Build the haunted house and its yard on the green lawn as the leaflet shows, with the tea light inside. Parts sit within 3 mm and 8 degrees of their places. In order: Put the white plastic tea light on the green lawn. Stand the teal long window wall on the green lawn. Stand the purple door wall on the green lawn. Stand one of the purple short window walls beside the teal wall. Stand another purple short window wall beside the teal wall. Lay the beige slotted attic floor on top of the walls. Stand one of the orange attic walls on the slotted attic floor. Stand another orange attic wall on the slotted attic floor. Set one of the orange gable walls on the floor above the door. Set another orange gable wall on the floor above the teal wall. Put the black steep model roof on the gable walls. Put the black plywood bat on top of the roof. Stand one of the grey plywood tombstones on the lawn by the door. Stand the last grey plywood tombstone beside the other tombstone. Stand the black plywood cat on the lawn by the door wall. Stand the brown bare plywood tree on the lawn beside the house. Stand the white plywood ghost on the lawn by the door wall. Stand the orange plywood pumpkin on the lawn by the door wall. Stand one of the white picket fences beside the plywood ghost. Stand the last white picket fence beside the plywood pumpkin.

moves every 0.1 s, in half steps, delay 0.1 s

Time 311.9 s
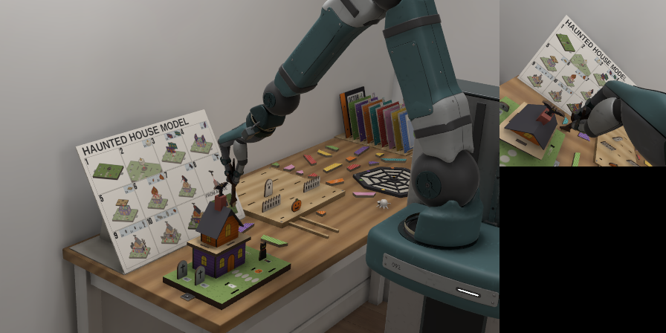C521 R496657640498600501429498570000t515537624i521550626m505553624e565540578

R521594527495514503500
R521590527496514502500
R519576524496512502500
R516560517496508502500
R510542510498506501500
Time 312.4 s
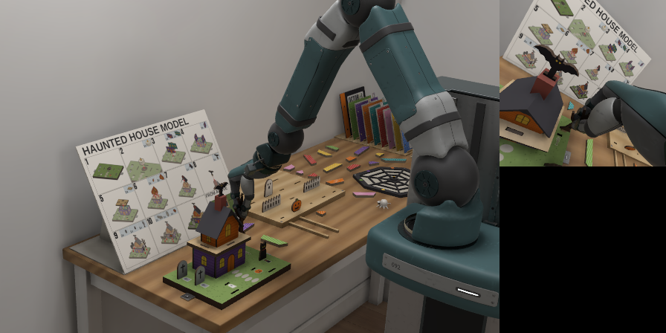C521 R501679646496600497437500578000t515537624i521550626m505553624e555550593

R506528506
R502516504
R501508502
R500504500
hold
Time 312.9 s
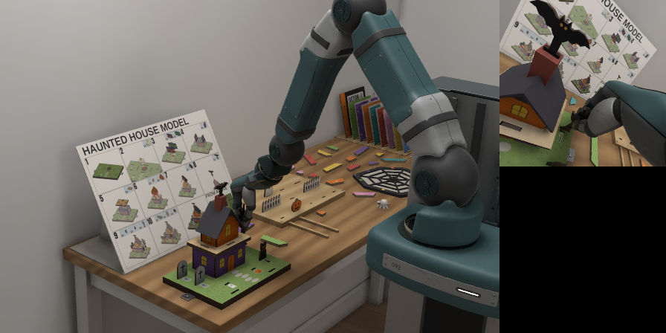C521 R502685647496600496439500579000t515537624i521550626m505553624e552554597

hold
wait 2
R499500498502498499500
R499502498
R499504498
R499508498
